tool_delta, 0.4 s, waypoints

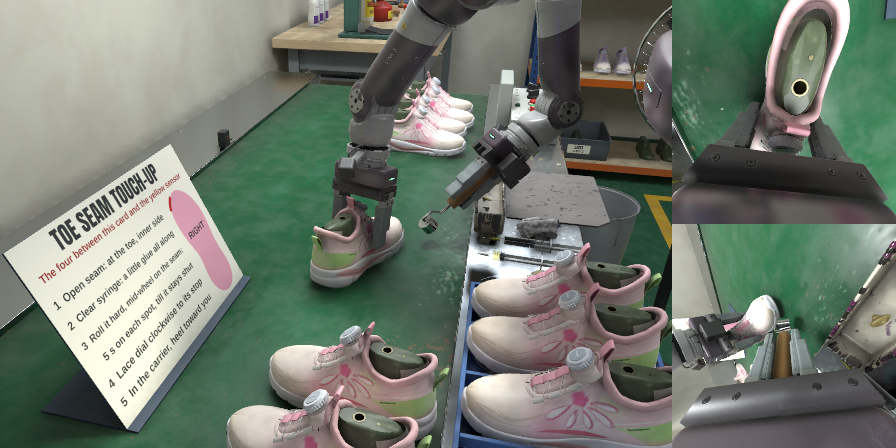R 218 436 951, -73 67 -15, 64 74 20, 22. L 38 473 876, -10 98 -15, -83 1 56, 68. Base. Camera 512, 0 46 89, 100 0 0

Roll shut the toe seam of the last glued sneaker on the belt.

R539498520501486486490 L498500511499500499490 B500500500
